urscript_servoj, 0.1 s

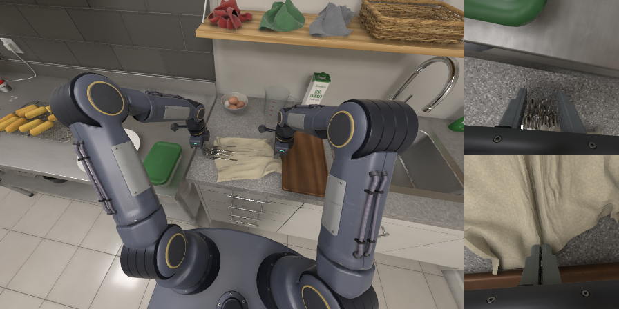R joints -29 48 -22 86 -3 53 106, 519 -91 22, 0 1 -100, 100 0 0, 2. L joints 8 34 7 97 -31 52 -66, 487 246 23, 1 0 -100, 99 11 1, 38. Torso joints 541. Base. Head 11 54. Camera 46 15 635, 58 12 -81, 20 -98 0
servoj([-0.5138, 0.8393, -0.3855, 1.5083, -0.0609, 0.9165, 1.8425]) # right
rq_move(250) # right
servoj([0.1324, 0.5904, 0.1187, 1.6961, -0.5324, 0.9103, -1.1537]) # left
rq_move(168) # left
set_torso([0.541])
set_base([0.000, 0.000, 0.0000])
set_head([0.1986, 0.9366])

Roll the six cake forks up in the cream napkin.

servoj([-0.5152, 0.8401, -0.3896, 1.5087, -0.0648, 0.9178, 1.8454]) # right
rq_move(255) # right
servoj([0.1301, 0.5897, 0.1153, 1.6962, -0.5370, 0.9136, -1.1508]) # left
rq_move(186) # left
set_base([0.000, 0.000, 0.0002])
